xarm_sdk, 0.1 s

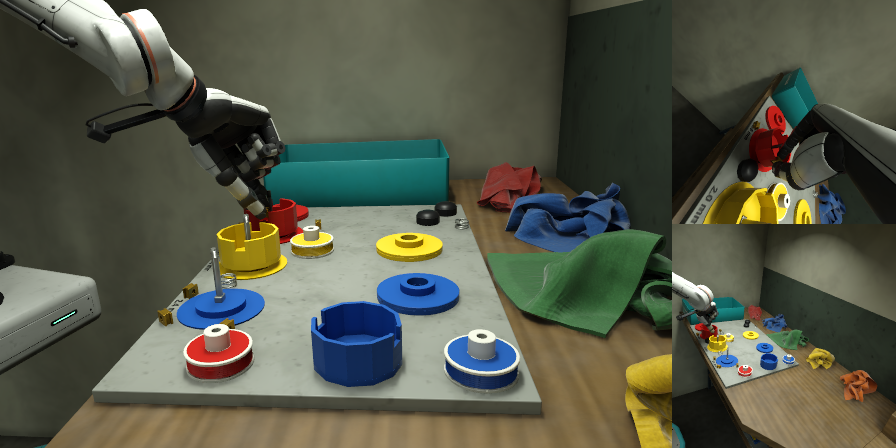R 458 281 882, 38 19 -90, -28 96 8, 0, tips 22 53 176, 23 80 178, 9 63 96, -14 59 85, -30 57 77. Base. Camera 898 -397 1095, -40 87 -30, 92 40 -5
arm.set_servo_cartesian([458.1, 281.0, 881.5, 174.9, 24.8, -166.1])
arm.set_gripper_position(0)
arm.move_thumb(21.9, 52.5, 176.4)
arm.move_index(22.7, 80.2, 178.0)
arm.move_middle(9.1, 62.7, 96.2)
arm.move_ring(-14.0, 59.2, 85.0)
arm.move_little(-30.2, 57.2, 77.1)
base.move(0.0, 0.0, 0.0)

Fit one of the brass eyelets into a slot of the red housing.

arm.set_servo_cartesian([458.2, 281.3, 878.1, 174.9, 24.9, -166.1])
arm.move_thumb(22.5, 55.8, 175.4)
arm.move_index(23.7, 76.3, 176.5)
arm.move_middle(9.0, 62.7, 96.3)
arm.move_ring(-14.1, 59.1, 85.0)
arm.move_little(-29.5, 57.3, 77.2)
base.move(0.1, 0.1, 0.0)
